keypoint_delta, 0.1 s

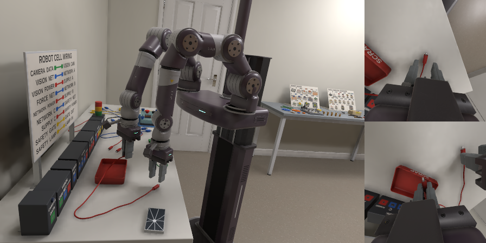R -172 419 840, -1 100 -1, 71 0 -71, 11. L -42 466 778, 0 100 0, 84 0 -54, 35. Base. Camera 1322, 3 29 96, 99 -12 0

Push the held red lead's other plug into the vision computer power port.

R500500500508500492492500508 L499505499 B500500500
